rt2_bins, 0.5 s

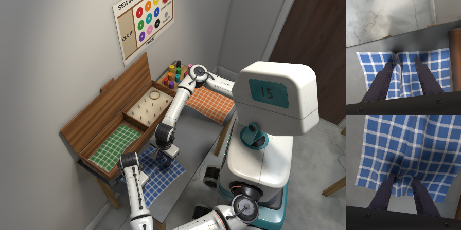R 397 56 13, 0 0 -100, 95 -32 0, 40. L 468 216 20, 0 0 -100, 95 -32 0, 51. Base. Camera 202 528 1107, 19 -55 -81, -94 -34 1

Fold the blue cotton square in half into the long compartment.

0 128 128 128 128 128 128 135 128 128 128 128 128 128 154 128 128 128
